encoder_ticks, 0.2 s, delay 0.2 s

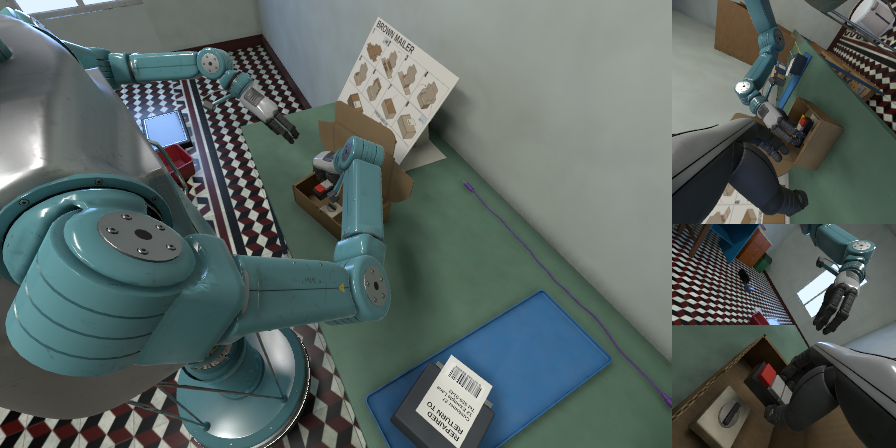R joints 45 11 -54 81 64 -61 -53, 464 51 869, 17 13 -98, -8 99 12, 30, tips 15 24 124, 21 68 125, 4 68 125. L joints 23 61 -32 116 88 -44 -65, 436 211 947, 42 -15 -90, -8 98 -20, 55, tips 15 -12 124, 21 -82 125, 4 -82 125. Torso joints 355. Base. Camera 121 -430 1467, 36 49 -79, 78 -62 -2
2560,2175,1437,2968,2774,1355,1440,30,15,24,124,21,68,125,4,68,125,2314,2742,1678,3367,3048,1543,1314,55,15,-12,124,21,-82,125,4,-82,125,355,0,0,2048

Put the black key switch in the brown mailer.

2546,2134,1428,2850,2784,1413,1353,15,15,34,122,21,62,124,4,64,124,2313,2742,1679,3366,3051,1544,1311,55,15,-12,124,21,-82,125,4,-82,125,355,0,0,2048
